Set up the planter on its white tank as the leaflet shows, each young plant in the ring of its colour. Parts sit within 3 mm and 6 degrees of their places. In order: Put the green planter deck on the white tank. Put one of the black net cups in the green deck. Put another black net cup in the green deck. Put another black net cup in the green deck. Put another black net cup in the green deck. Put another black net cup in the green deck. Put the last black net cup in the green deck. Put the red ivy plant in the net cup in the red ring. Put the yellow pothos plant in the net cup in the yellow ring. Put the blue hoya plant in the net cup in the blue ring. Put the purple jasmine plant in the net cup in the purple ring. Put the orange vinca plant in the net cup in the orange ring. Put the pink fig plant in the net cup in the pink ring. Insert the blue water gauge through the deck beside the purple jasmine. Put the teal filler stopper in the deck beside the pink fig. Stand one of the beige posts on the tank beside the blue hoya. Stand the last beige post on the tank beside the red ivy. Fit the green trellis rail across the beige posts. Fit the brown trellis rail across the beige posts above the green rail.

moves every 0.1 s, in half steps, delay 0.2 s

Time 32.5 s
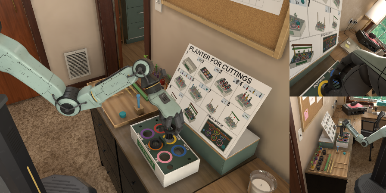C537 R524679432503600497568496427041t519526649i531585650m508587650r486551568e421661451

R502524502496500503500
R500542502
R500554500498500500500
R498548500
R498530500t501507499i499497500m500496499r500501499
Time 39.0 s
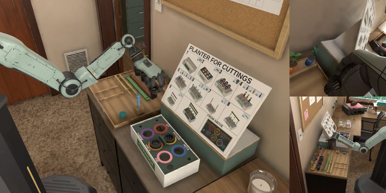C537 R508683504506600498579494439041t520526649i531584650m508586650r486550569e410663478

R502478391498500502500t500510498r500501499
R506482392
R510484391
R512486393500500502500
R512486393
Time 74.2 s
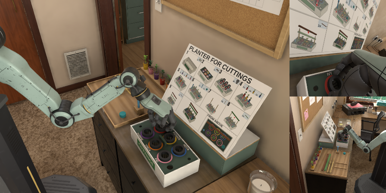C537 R516692448502600496593497463047t519523649i531588650m509589650r486550568e411679453

Rt501494500r500498509
Rr500499507
R500492500t500498500r500500505
R500474500r500500503
R499456506t500504500i500497500m500496500
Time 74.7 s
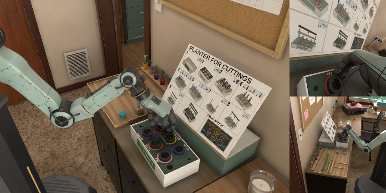C537 R516692448502600496593497463060t520515649i531594650m509594650r487548578e411679453

R495442519500498500500t500508500i500494500m500494500
R488440540500492500500t500511500m500494500
R484450569500488500500t500505500i500494500m500494500
R479468590500486500500t500504500i500496500
R476482599500484500500t500503500
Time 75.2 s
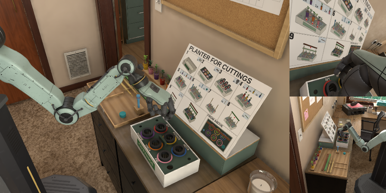C537 R514678457503600497594496467044t520525649i531587650m509587650r487548580e415676456

R477492601502482502500t500501500i500498500m500498500
R481498602502482502500t500505499i499496499m499497499r500500498
R489500603502482500500t500502500i499500500m500500499r500500501
R495500604502482500500i500501500m500501500r500500501
R501500603502484500500r500500501
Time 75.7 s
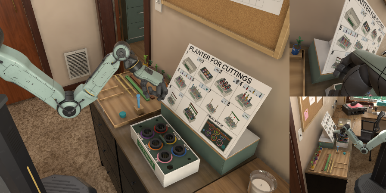C537 R508676485504600497598496483035t520529648i530582650m508582649r487548579e414675467

R507500602502484500500
R513500601502482500500
R519498600502482498500
R523500600502482500500
R527500599502482500500
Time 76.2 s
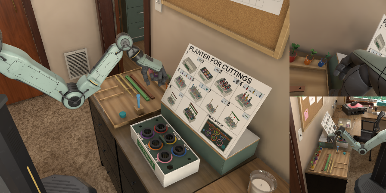C537 R511675513504600498600496499037t520528649i531584650m508584650r487548580e416670478

R529500599502482498500
R531504599504484497500
R530508595504484497500
R529512589502484498500
R525518571502488498500
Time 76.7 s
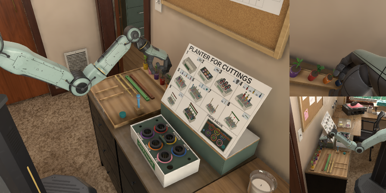C537 R518677541504600500599496516037t520528649i531584650m508584650r487548580e423660490

R515522546504492497500
R507520521
R503510506
hold
hold
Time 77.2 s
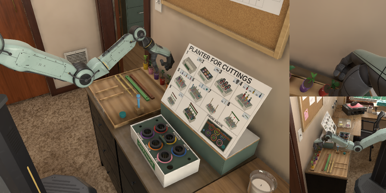C537 R522681552505600501597495522037t520528649i531584650m508584650r487548580e424655494

R502516500
R504534499
R504552497
R502562498
R500554498
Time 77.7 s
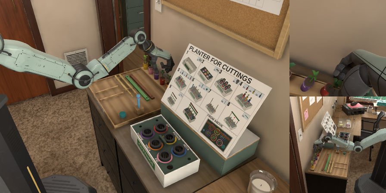C537 R523688552505600501597495522037t520528649i531584650m508584650r487548580e423657493

R500536500t500502500i500498500m500498500
R500516500t500505500i500495500m500495500
Ri500495500m500495500
R500500500t499504500i500495500m500495500
Rt499504500i500495500m500495500
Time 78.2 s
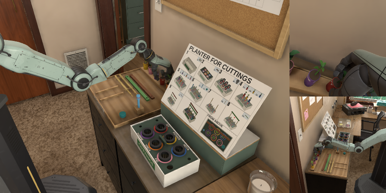C537 R523697552505600501597495522029t520532649i531580650m508580650r487548580e422659492

Rt500504500i500496500
Rt500502499i500499499m500499499
R498496500t501507498i499499499m500498498r500500497
R498474500t501510497i499497499m500496498r500500496
R499448496
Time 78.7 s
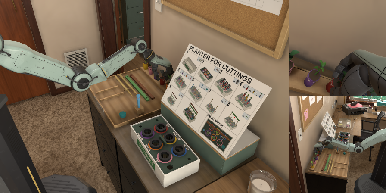C537 R523696552505600501597495522024t519534649i531577650m508578650r487548579e422659492

R495432481i500495499m499495498r500500496
R486430460m499494498
R478444431r500500497
R472462407r500501497
R466478396
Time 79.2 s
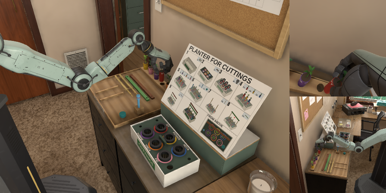C537 R520680543506600502597494522023t520535648i531576650m508577649r487548573e422661489

R466486394t501509498i499496499m500495499r500501497
R468494392
R471498389r500501497
R479498388
R485496389
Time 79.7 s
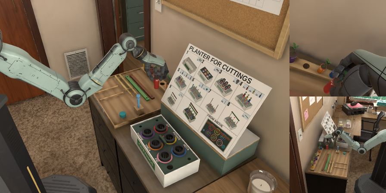C537 R511676514506600502597493522023t520535648i531576650m508577650r487550569e416672474

R491498388t500509498r500502499
R497498385
R503496386
R506496388
R510496389
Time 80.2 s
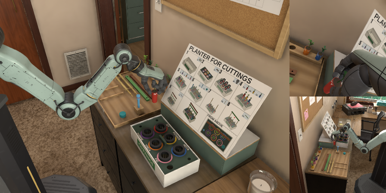C537 R510675483506600502597494522023t520535648i531576650m508577650r486552567e414676459

R514496389
R517496394
R516496405
R514496429
R507498454
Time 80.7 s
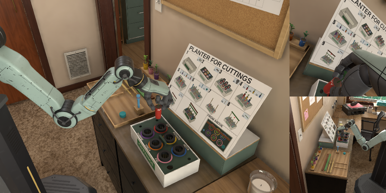C537 R514674454505600502597494522023t520535648i531576650m508577650r486552567e417674446

R503498479
hold
hold
hold
R500500500
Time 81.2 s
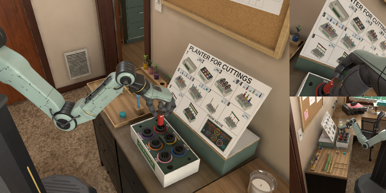C537 R515674448505600501597495522023t520535648i531576650m508577650r486552567e418674443

hold
R500510500498500498500
R500524500495500497500
R500546500
R498564500
R498558500
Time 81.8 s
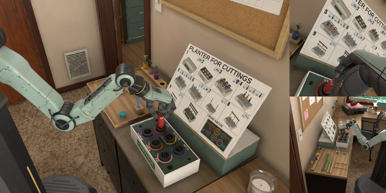C537 R515679448507600499597494522023t520535648i531576650m508577650r486552567e415676444

R500542500t500507498i499497499m500496498
R500522500t500502500i500499500m500499500
Rt500499500i500501500m500501500
hold
Ri500501500m500501500
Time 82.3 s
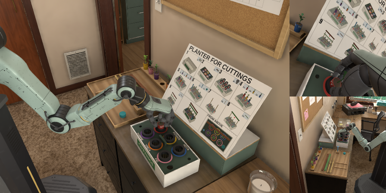C537 R515689448507600499597494522025t520534649i531577650m508577650r486552567e410679444

Rt500499500i500501500m500501500
R500500500t500497500i500503500m500503500
Rt500494500i500506500m500506500r500498504
Rt500496500r500498506
Rr500499506
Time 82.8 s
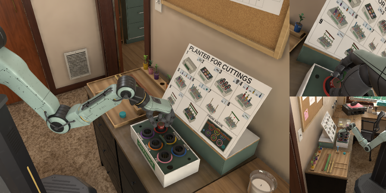C537 R515689448507600499597494522032t519530648i531581650m508581650r487552568e410679444

R498494500r500499507
R498476500r500499506
R500456500r500498505
R500442500
R499442504
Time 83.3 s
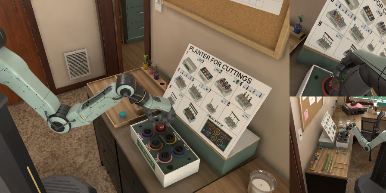C537 R515684448507600499597493522037t519528648i531584650m508585650r487549578e412678444

R497452523
R495466547
R491476578
R490482598
R488488607
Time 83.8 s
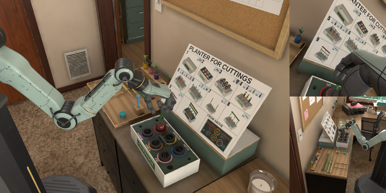C537 R514672458507600499597493522037t519528648i531584650m508585650r487548579e418674448

R488490609
R488492609
R488494609
R488496609502498502500
R488496609
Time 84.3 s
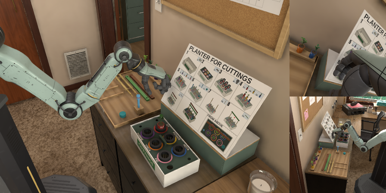C537 R510670488507600499597494522037t519528648i531584650m508585650r487548579e417674463

R488498609
R488500609
R488498609
R488498609
R486500609
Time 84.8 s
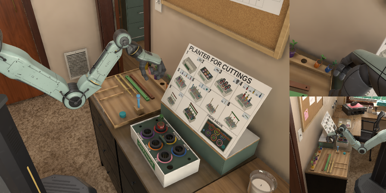C537 R507669518506600500597494522037t519528648i531584650m508585650r487548579e417670478

R486500609
R488502607
R488502607502500500500
R488504609
R488506609
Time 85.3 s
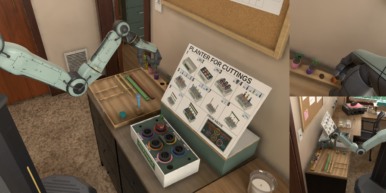C537 R503670548505600500597495522037t519528648i531584650m508585650r487548579e416663493

R488506607
R488508607
R488514607
R489520605
R490526597
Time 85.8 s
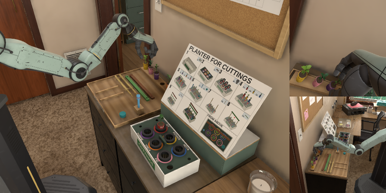C537 R499673578505600500597495522037t519528648i531584650m508585650r487548579e415652509

R492532580
R494534552504500499500
R498528525
R501514506
hold
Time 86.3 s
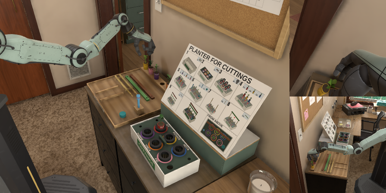C537 R497681596505600500597495522037t519528648i531584650m508585650r487548579e414643519

hold
hold
R502516500
R504536499
R504554497
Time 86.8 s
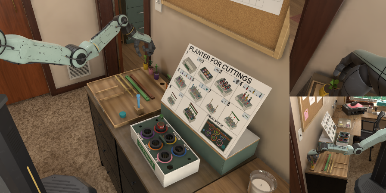C537 R497682597505600501597495522037t519528648i531584650m508585650r487548579e414643518

R502560500
R500552500
R500536500t500501500i500498500m500497499
R500518500t500505500i500495500m500494499
R500506500t500508500i500495500
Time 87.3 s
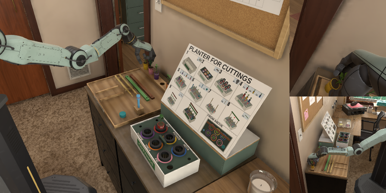C537 R498696596505600501597495522037t519528648i531583650m508584650r487548579e413645517

Rt500504500i500495500m500496500
Rt500503500i500495500m500496500
Rt500499500i500499500m501500500
Rt500505499i499499499m500500499r500500499
R500498498t501509498i499498499m500498499r500500496
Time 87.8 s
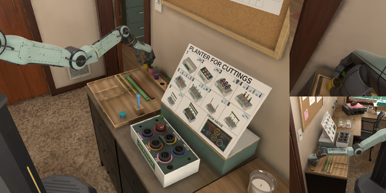C537 R498697596505600501597495522025t519533649i531577650m508578650r487548579e413645517

R500490498t501510498i499497499m500497499
R500478500i500495499m500495499r500500496
R500468500r500500497
R498460498r500500497
R494452489498506500500i499495499r500501497
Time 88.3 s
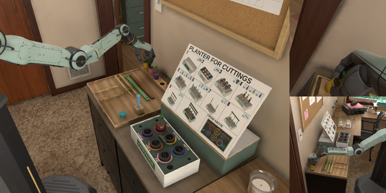C537 R498693596505600501597495522023t520536648i531577650m508578650r487548574e413645517

R490444475498510502500
R488446449500514502500t501509498r500501497
R489454425498516502500
R492468408498516502500r500501497
R495478398498516502500
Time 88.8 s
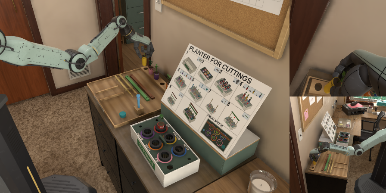C537 R495679586505600501599495512023t520536648i531577650m508578650r487549570e412651514

R500488393498516502500
R504490392498514502500r500502499
R512490391496514503500
R518492392496516503500
R521492396498516502500
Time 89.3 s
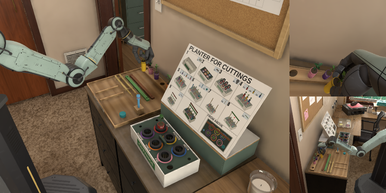C537 R496674557504600500600496499023t520536648i531576650m508578650r487552567e411662501

R523492395498516500500
R525492393498516500500
R523492394498516500500
R521492394496514501500
R519490394496514501500
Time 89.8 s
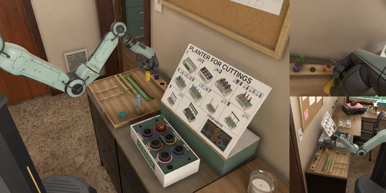C537 R503672528504600500599496484023t520536648i531576650m508578650r487552567e414667489

R521490396498516500500
R521492396500516500500
R523492395498516500500
R525492397498516500500
R527494399500514498500
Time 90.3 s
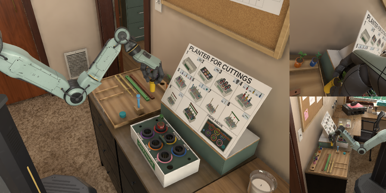C537 R509670499504600498595496470023t520536648i531576650m508578650r487552567e418670477

R529498399500514498500
R533500398498516498500
R536500400498516498500
R538504401499516496500
R538508401501516496500
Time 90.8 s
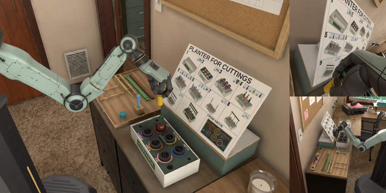C537 R518669471504600497590495457023t520536648i531576650m508578650r487552567e423669466

R529510399500516498500
R521510398500514498500
R508512402500514498500
R494512408498514500500
R490512431498510502500
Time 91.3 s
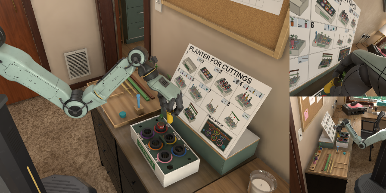C537 R525672443505600498583494444023t520536648i531576650m508578650r487552567e426668454

R489508455498506500500
R493504477
R497500492500502500500
hold
R500500500
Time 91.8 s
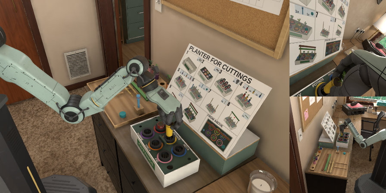C537 R523674432504600497580495440023t520536648i531576650m508578650r487552567e425669449

R500502500498500500500
R500508502t499508498i500497499m500495498
R503518504498500500500
R502532502498500500500
R500544500
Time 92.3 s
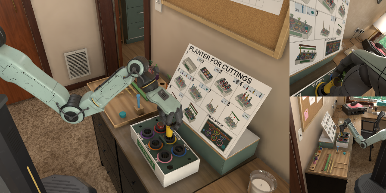C537 R524676432504600496579494440023t519536648i531576650m508578649r487552567e424670449

R500548500
R500546500
R500536500
R498524500t501507498
R498510500t500503500i500499500m500498500
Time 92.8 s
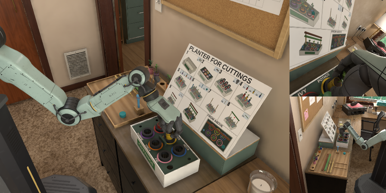C537 R524688432504600496579494440023t519536648i531576650m508578649r487552567e419673450

R500504500t499500500i500501500m500501500
Rt500499500
R500500500i500501500m500501500
Rt500499500i500501500m500501500
Rt500498500i500503500m500502500
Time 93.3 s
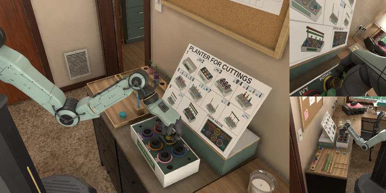C537 R524689432504600496579494440026t519534649i531577650m508579650r487552567e418674450

Rt500495500i500506500m500505500r500499502
Rr500497507
Rm500502500r500497508
Ri499501500r500498508
R500486500i499501500r500499506
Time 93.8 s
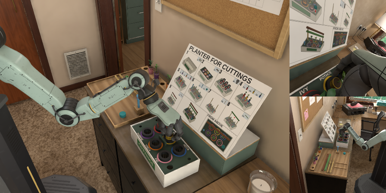C537 R524689432504600496579494440036t519529649i532583650m508584650r487549573e418674450

R500470500r500500504
R500448500
R498434500
R498432512498500498500
R496436529495498497500
